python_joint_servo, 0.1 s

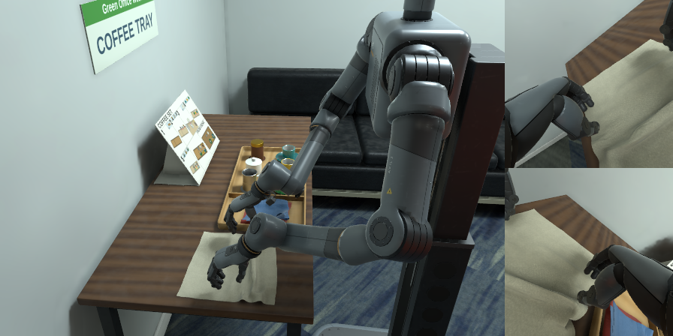R joints 23 25 -75 82 -9 -55 88, 475 -9 58, -1 5 -100, 100 3 -1, 36, tips 17 20 124, 26 72 124, 6 73 125, -15 74 121. L joints 2 42 -52 93 -8 -41 73, 468 207 56, -1 -5 -100, -100 -4 1, 32, tips 17 -23 123, 26 -71 124, 6 -72 125, -15 -73 121. Torso joints 884. Base. Camera 260 1018 868, 15 -86 -49, -99 -16 -2
right.servo_j([0.403, 0.435, -1.311, 1.439, -0.164, -0.957, 1.538])
right.gripper.move(0.036)
right.move_thumb(0.017, 0.020, 0.124)
right.move_index(0.026, 0.072, 0.124)
right.move_middle(0.006, 0.073, 0.125)
right.move_ring(-0.015, 0.074, 0.121)
left.servo_j([0.044, 0.737, -0.905, 1.619, -0.148, -0.711, 1.279])
left.gripper.move(0.032)
left.move_thumb(0.017, -0.023, 0.123)
left.move_index(0.026, -0.071, 0.124)
left.move_middle(0.006, -0.072, 0.125)
left.move_ring(-0.015, -0.073, 0.121)
torso.move(0.884)
base.move(0.000, 0.000, 0.000)

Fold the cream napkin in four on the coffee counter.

right.servo_j([0.404, 0.424, -1.311, 1.406, -0.169, -0.936, 1.544])
right.move_thumb(0.017, 0.021, 0.124)
right.move_index(0.026, 0.073, 0.124)
left.servo_j([0.059, 0.717, -0.906, 1.579, -0.147, -0.695, 1.276])
left.gripper.move(0.036)
left.move_thumb(0.017, -0.021, 0.123)
left.move_index(0.026, -0.073, 0.125)
left.move_middle(0.006, -0.073, 0.124)
